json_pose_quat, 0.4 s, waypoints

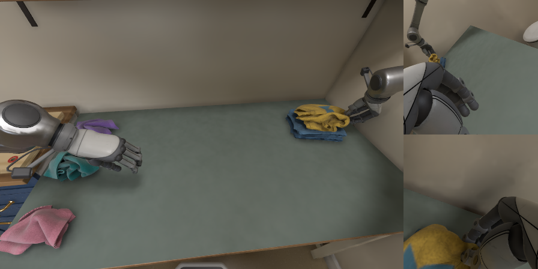R 704 -625 866, 30 32 -90, 5 -95 -32, 0, tips 19 50 132, 27 61 136, 6 61 136, -12 57 129. L 398 216 932, 17 -15 -97, 0 99 -15, 35, tips 14 -25 134, 25 -76 136, 6 -76 136, -11 -77 132. Base. Head 0 46. Camera 135 -1 1342, 69 0 -72, 0 -100 0
{"right": {"position": [0.704, -0.625, 0.866], "rotation": [0.164, -0.975, 0.001, -0.152], "gripper": 0.000, "thumb": [0.019, 0.050, 0.132], "index": [0.027, 0.061, 0.136], "middle": [0.006, 0.061, 0.136], "ring": [-0.012, 0.057, 0.129]}, "left": {"position": [0.398, 0.216, 0.932], "rotation": [0.086, -0.005, 0.993, -0.076], "gripper": 0.035, "thumb": [0.014, -0.025, 0.134], "index": [0.025, -0.076, 0.136], "middle": [0.006, -0.076, 0.136], "ring": [-0.011, -0.077, 0.132]}, "base": [0.000, 0.000, 0.000], "head": [0.001, 0.801]}

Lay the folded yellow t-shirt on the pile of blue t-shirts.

{"right": {"position": [0.704, -0.627, 0.864], "rotation": [0.167, -0.974, 0.001, -0.154], "thumb": [0.022, 0.079, 0.115], "index": [0.021, 0.037, 0.125], "middle": [0.006, 0.049, 0.130], "ring": [-0.012, 0.056, 0.129]}, "left": {"thumb": [0.015, -0.026, 0.135], "ring": [-0.012, -0.076, 0.132]}}
